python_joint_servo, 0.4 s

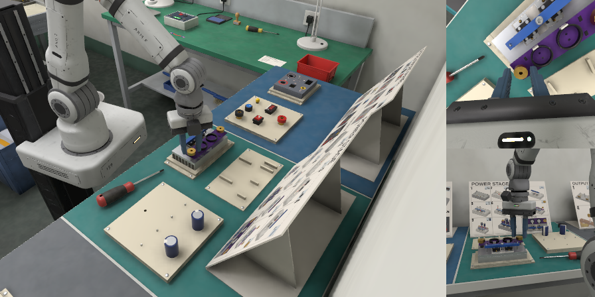R joints 0 9 124 0 48 -132, 453 2 80, -1 0 -100, 74 68 -1, 31. Torso joints 418. Camera 790 -610 671, -28 71 -65, 92 39 3
arm.servo_j([-0.004, 0.154, 2.165, -0.001, 0.833, -2.310])
arm.gripper.move(0.031)
torso.move(0.418)

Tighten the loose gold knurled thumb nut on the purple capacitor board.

arm.servo_j([0.000, 0.156, 2.167, 0.004, 0.827, -2.761])
arm.gripper.move(0.000)
